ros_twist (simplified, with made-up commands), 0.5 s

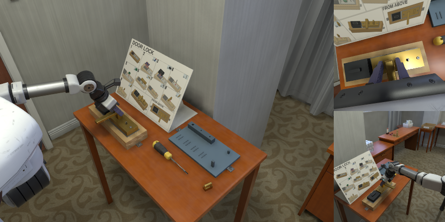R 746 130 108, 42 -16 -90, -35 -94 0, 34. Base. Camera 79 -504 865, 65 38 -65, 48 -88 -4

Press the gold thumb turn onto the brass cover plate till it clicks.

twist: {linear: {x: -0.001, y: -0.002, z: 0.041}, angular: {x: 0.00, y: 0.00, z: 0.00}}
gripper: {position: 0.034}
cmd_vel: {linear: {x: 0.000, y: 0.000}, angular: {z: 0.000}}
